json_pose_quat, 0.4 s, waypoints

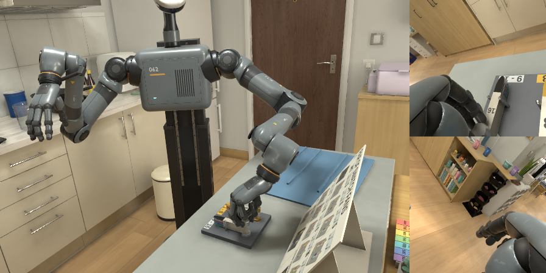R 480 -301 325, 0 1 -100, 100 0 0, 96, tips 17 -13 122, 29 106 123, 6 107 125, -18 107 121. L 577 255 65, 1 0 -100, -35 94 0, 15, tips 17 -31 122, 25 -63 124, 6 -62 124, -14 -43 56. Base. Camera 1338 241 596, -93 -10 -34, -8 99 -7
{"right": {"position": [0.480, -0.301, 0.325], "rotation": [0.003, -0.709, -0.705, -0.001], "gripper": 0.096, "thumb": [0.017, -0.013, 0.122], "index": [0.029, 0.106, 0.123], "middle": [0.006, 0.107, 0.125], "ring": [-0.018, 0.107, 0.121]}, "left": {"position": [0.577, 0.255, 0.065], "rotation": [0.004, -0.178, 0.984, -0.001], "gripper": 0.015, "thumb": [0.017, -0.031, 0.122], "index": [0.025, -0.063, 0.124], "middle": [0.006, -0.062, 0.124], "ring": [-0.014, -0.043, 0.056]}, "base": [0.000, 0.000, 0.000]}

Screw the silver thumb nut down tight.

{"left": {"position": [0.578, 0.257, 0.065], "rotation": [0.003, 0.102, 0.995, 0.004], "gripper": 0.000, "thumb": [0.018, -0.050, 0.117], "index": [0.024, -0.052, 0.121], "middle": [0.006, -0.051, 0.120], "ring": [-0.013, -0.043, 0.056]}}
